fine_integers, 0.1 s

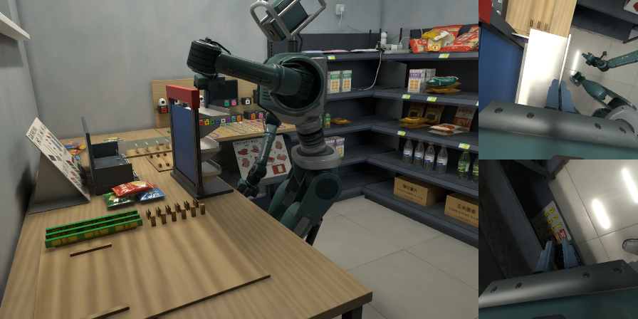R 260 -303 557, 52 -15 -84, -85 -15 -50, 17. L 361 -28 1100, 15 -28 -95, -89 -46 -1, 2. Base. Camera 227 1342 1274, 1 -96 -28, -100 0 -4
25960,-30346,55685,-20804,18701,-7467,1744,36141,-2800,109978,25251,-15323,4123,241,0,0,0

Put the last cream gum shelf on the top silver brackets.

25963,-30345,55693,-20805,18703,-7471,1744,39055,-1416,109606,25292,-15417,4037,41,-5,1,0
